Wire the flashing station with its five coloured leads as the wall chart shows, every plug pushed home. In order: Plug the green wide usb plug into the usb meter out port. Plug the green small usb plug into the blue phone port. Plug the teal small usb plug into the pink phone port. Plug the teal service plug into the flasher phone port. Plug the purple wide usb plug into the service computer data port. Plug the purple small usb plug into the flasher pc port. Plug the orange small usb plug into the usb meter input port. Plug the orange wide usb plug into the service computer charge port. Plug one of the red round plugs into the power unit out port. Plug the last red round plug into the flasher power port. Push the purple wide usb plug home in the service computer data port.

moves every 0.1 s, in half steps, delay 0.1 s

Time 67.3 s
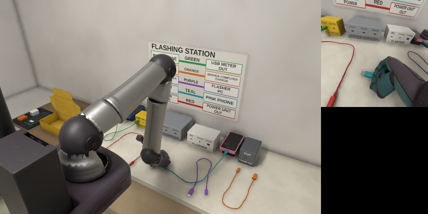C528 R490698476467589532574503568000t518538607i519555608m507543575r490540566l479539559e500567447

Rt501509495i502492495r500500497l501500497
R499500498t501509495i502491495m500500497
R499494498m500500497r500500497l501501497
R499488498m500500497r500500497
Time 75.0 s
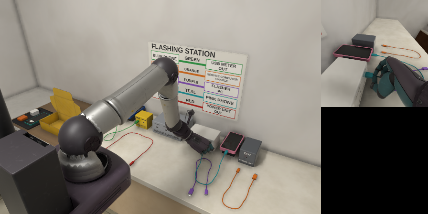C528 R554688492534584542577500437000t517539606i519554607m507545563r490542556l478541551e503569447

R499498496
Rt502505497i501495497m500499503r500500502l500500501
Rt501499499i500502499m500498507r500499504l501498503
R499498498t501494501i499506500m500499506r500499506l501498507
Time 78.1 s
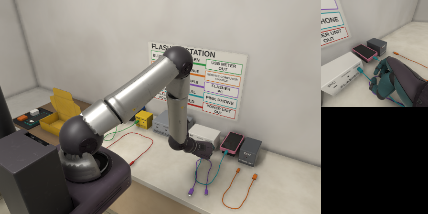C528 R547679478507578563599500490000t518535606i519558608m506544574r490540566l479539559e513555427

R493500473496452501500
R493500473496452499500
R494500476496452499500
R492500475496452499500
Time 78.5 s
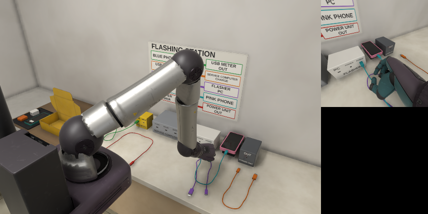C528 R545679473487579559598500521001t518535606i519558608m506544574r490540566l479539559e519555415

R495500474496452499500
R493500473496454499500
R493500473496454499500e522514429
R492500475497454497500e518516443
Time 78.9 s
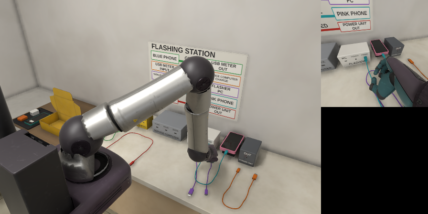C528 R544680469472581552588501547001t518535606i519558608m506544574r490540566l479539559e525556402

R494500476497452497500
R492500475497452497500
R492502475495452496500
R490502475495452496500
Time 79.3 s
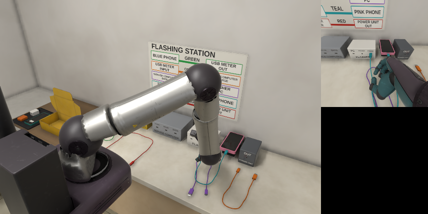C528 R543680464461582541572500569001t518535606i519558608m506544574r490540566l479539559e527558394

R490502475497452497500
R490500476497452497500
R490500475497452497500
R490500476497452497500e498512529
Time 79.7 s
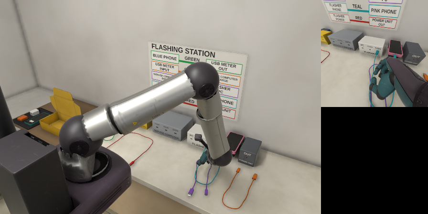C528 R541680460453584527550501586001t518535606i519558608m506544574r490540566l479539559e526558399

R490500476497452497500
R490500475497452497500
R490500475497454497500
R490500476499454496500
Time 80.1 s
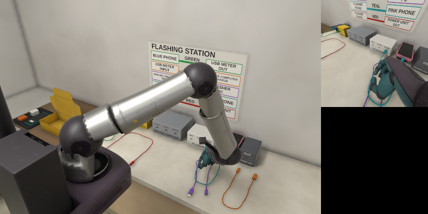C528 R540681455449585511524501597001t518535606i519558608m506544574r490540566l479539559e526560403

R490500476499454496500
R492500477499452496500
R492500477499452496500e501518519
R492500477499452496500
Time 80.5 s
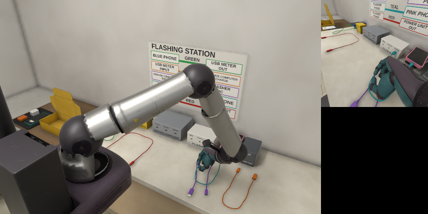C528 R539681451450587499501502600001t518535606i519558608m506544574r490540566l479539559e525562408

R490502476501454496500
R490504476501454498500
R490508476501454498500
R490510476501452498500e489524547
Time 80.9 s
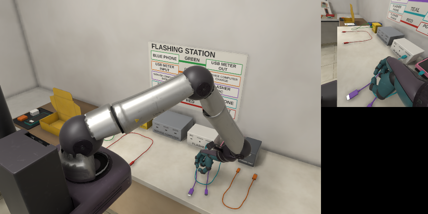C528 R538682447454588485473502596001t518535606i519558608m506544574r490540566l479539559e525565411

R488514474501452498500e485526556
R488514476501452498500e479524561
R488516476501452498500e480528559
R488516476501452498500e478528558
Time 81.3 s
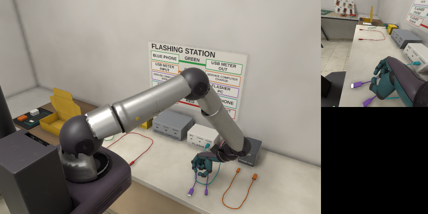C528 R537684443461588474448502585001t518535606i519558608m506544574r490540566l479539559e523569419

R488516474501454498500e476526556
R488516474501454498500e472524557
R488516476501454498500e470524556
R489514478501456498500e469522554
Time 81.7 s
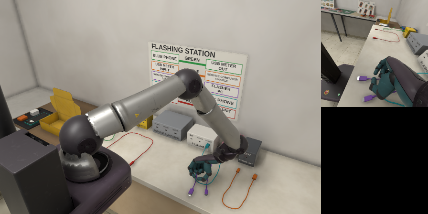C528 R535687438471589465426502567001t518535606i519558608m506544574r490540566l479539559e519573428

R491512481501466498500e473520544
R494508486501476498500e481514530
R496504491500486500500e486510519
R497500495
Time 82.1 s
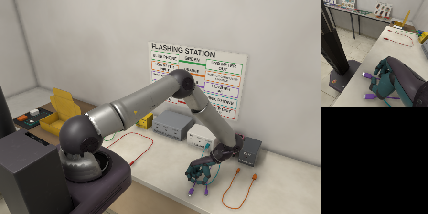C528 R534689434481590460412503547001t518535606i519558608m506544574r490540566l479539559e515576436

hold
hold
R496506501
R491514504500498500500
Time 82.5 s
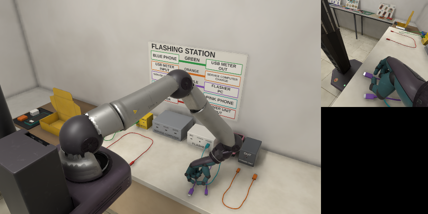C528 R534690434482590459410503544001t518535606i519558608m506544574r490540566l479539559e514577437

R486526506
R483532510500496500500
R486532506
R491530504
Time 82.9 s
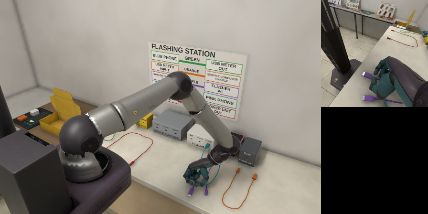C528 R533692434483589459410503543001t518535606i519558608m506544574r490540566l479539559e514579438

R496522501
R496514499
R495508495
R496504493
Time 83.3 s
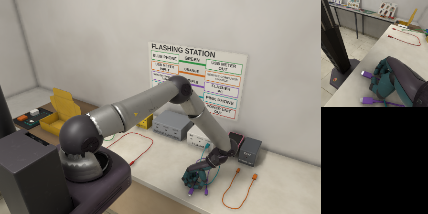C528 R531697435483589458409502542001t518535606i519558608m506544574r490540566l479539559e514583439

R494502490
R496502491
hold
R497502495
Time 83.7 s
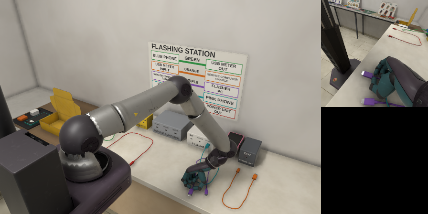C528 R531698435483589459410502543000t518536606i519558608m506544574r490540566l479539559e514583439

Rt500505500i500496501
hold
Ri500496500
Rt500499500i500499500
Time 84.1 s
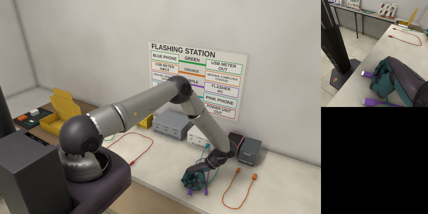C528 R530698434483589459410502543000t518539606i519556608m506544574r490540566l479539559e514583439

Rt500503498i500496498m500500499r500500499
Ri501496498m500500498r500500497l500500498
Rm500500497
R501498496m500500497r500500497l500500497
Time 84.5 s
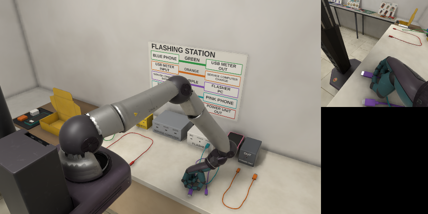C528 R530698434483589459410502543000t518539606i519555607m506543573r490540565l479539559e514583439

R501492496t500504498i500495498m500500497r500500497
R499484498t500505497m500500497l501501498
R498476499t501506497i501494497m500500497r500500497l501501498
R498472499t501504498i501496498m500500497r500500497l501501498
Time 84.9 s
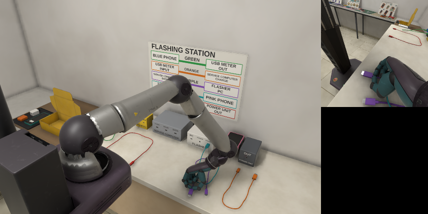C528 R531697434483589459410503543000t518539606i519555608m506544569r490540562l479540556e514582439

R499468498m500500497l500500498
R499470498m500500497r500501498l500500498
R499476498t500504498m500501498l500501498
R498484499
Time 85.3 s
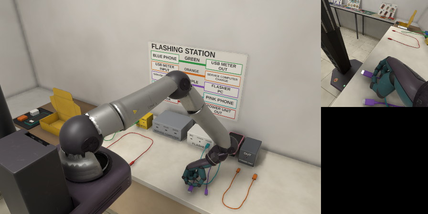C528 R531693434483589459410503543000t518539606i519555608m506544565r490540559l479540553e513578439

Rm500501499r499501499l500501499
hold
hold
R496498501498504499500r500501499
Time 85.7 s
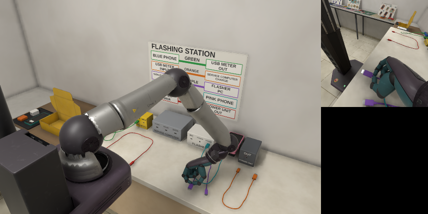C528 R531691434483589459410503542000t518539606i519555608m506545564r490541558l479541552e512576439

R493498504498510501500e507498491
R485498508498522501500
R480498511497532503500
R475498514497538503500
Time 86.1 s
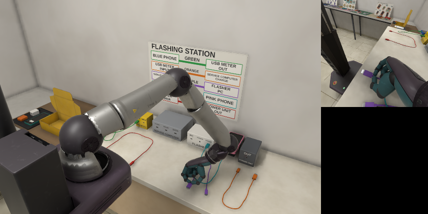C528 R530690435480589458412503547000t518539606i519555608m506545564r490542557l478542552e513576438

R472498517497542503500
R472496519497544503500
R472498519496546505500
R472498519496546505500
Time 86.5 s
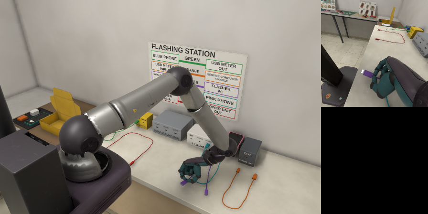C528 R524690439468587463428502569000t518539606i519555608m506545564r490542557l478542552e514574437

R472498517496546505500
R470496517496546505500
R470496517498546506500
R470498519498544506500
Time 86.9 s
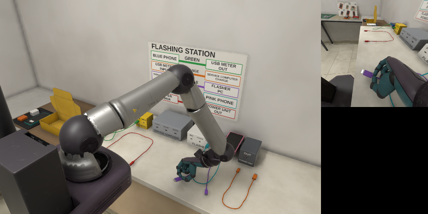C528 R519690442456585472449502586000t517539606i519555608m506545564r490542557l478542552e515572435

R470498517498544506500e510482478
R470498519500544506500
R470496517500546506500
R470498517500546506500
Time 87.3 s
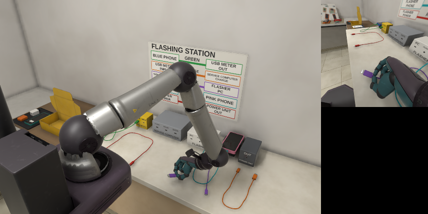C528 R514690446447583484473501596000t517539606i519555608m506545564r490542557l478542552e516568431

R470496517500546506500
R470498519500546506500
R470498519502544507500
R472498519502544507500
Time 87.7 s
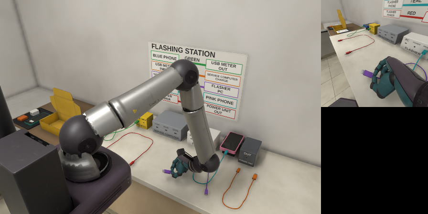C528 R509689449442581497496501600000t517539606i519555608m506545564r490542557l478542552e517565428

R477496523503544505500
R484496529501546502500
R489496532499546502500
R492498535498546501500
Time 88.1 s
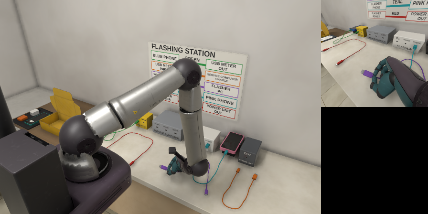C528 R505689455441579516526500597000t517539606i519555608m506545564r490542557l478542552e519564424

R494498536498546501500
R496496538498546501500
R496496538499546502500
R498496539499546502500
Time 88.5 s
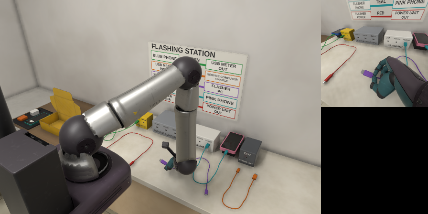C528 R505688462446579530551502586000t517539606i519555608m506545564r490542557l478542552e519562423

R496496538500546500500
R496496538500546500500
R495496540499544502500
R496496538499546502500
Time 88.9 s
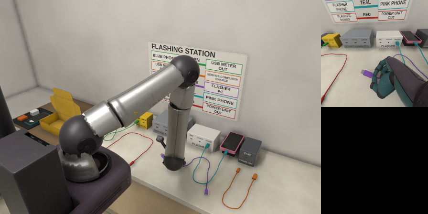C528 R505688469454578542570503572000t517539606i519555608m506545564r490542557l478542552e517561425

R497494541499546502500
R496494538499546502500
R498494539499546502500r500501499
R496496538499546502500i501495497
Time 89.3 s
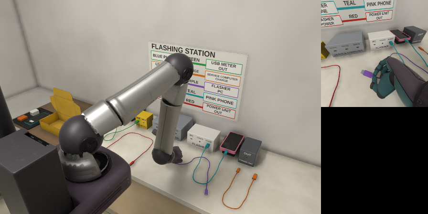C528 R505687477467578553588505548000t517539606i519555608m506545564r490542557l478542552e513561431

R496496538499546502500m500500499
R495494540499546502500t501505497
R497494541499546502500t500504498l500500499
R497494541500546500500t501505498
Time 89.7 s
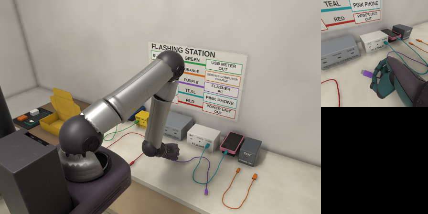C528 R505687484479578559596506526000t517539606i519555608m506545563r490543556l478542552e507561439

R497494541502546501500t500504498
R496494538501546502500
R496496538499546502500
R496496536495544503500l500500501
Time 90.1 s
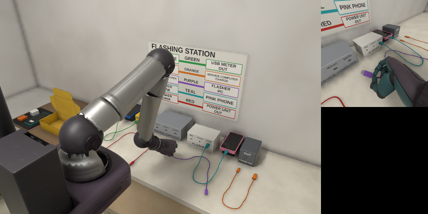C528 R505686492497577564600507496000t517539606i519555608m506545563r490543556l478542551e499561446

R496498536489542503500t501504498m500500501
R497498534482538505500
R497500532475534510500
R498500531472532513500t501505498l501500500
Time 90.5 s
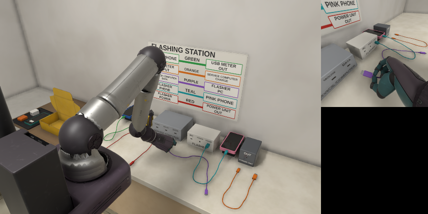C528 R505686497509581559596508475000t517539606i519555608m506545563r490543556l478542551e492561451

R498500529471530515500t501504498m500500499
R498500529473528515500
R500502531475526516500
R506504531480520513500
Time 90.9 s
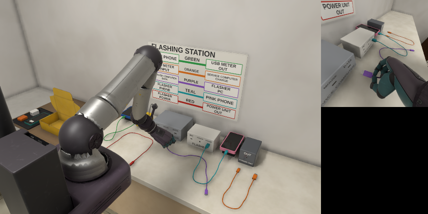C528 R505686502512590543590509456000t518539606i519555608m506545563r490543556l478542551e489561453

R510506530487514509500m500500501
R512504524
R512504516
R508500508
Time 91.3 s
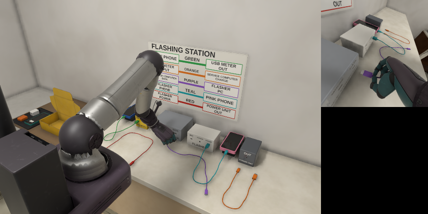C528 R506688508510594533584510447000t518539606i519555608m506545564r490543556l478542551e490565454

hold
hold
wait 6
R506498502501504502500
R510498509501508504500
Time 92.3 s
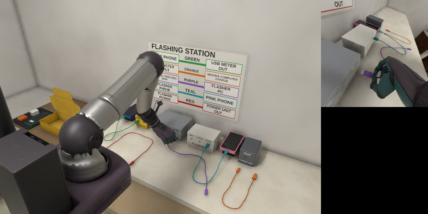C528 R507688509510594533584510447000t518539606i519555608m506545564r490543556l478542551e490566455

R515498514502510507500
R516498517502510507500
R515498512503508505500
R510498509
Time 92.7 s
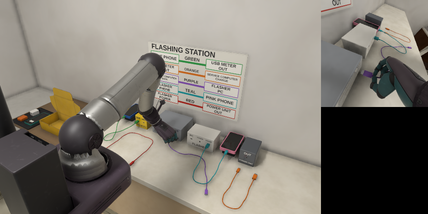C528 R509688511509594533581513443000t518539606i519555608m506545564r490543556l478542551e492568454

hold
hold
hold
hold
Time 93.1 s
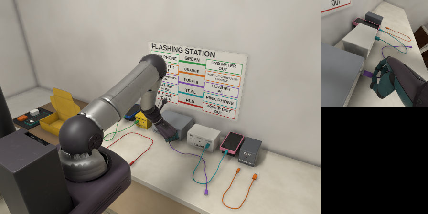C528 R510688513508594534580514441000t518539606i519555608m506545564r490543556l478542551e492569454

R501498498
R500498500
R501498502
R501498502
R503498503
R503496503
